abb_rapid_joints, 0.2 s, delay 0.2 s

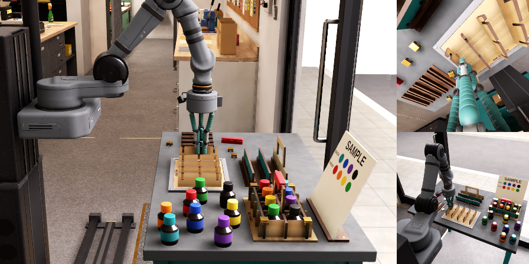R joints -14 6 30 130 -6 23 2, 497 78 51, 0 0 -100, 0 -100 0, 11. Torso joints 807. Base. Camera 442 -1533 620, 3 95 -30, 100 -2 2
MoveAbsJ [-14.1,6.2,30.5,129.8,-5.6,23.0,1.9], vmax, fine, tool0;
g_MoveTo 10.9;
Set_torso [807.1];
Set_base [0.0,0.0,0.0];

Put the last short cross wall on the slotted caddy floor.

MoveAbsJ [-14.2,6.3,31.2,129.8,-5.3,22.0,2.2], vmax, fine, tool0;
g_MoveTo 0.0;
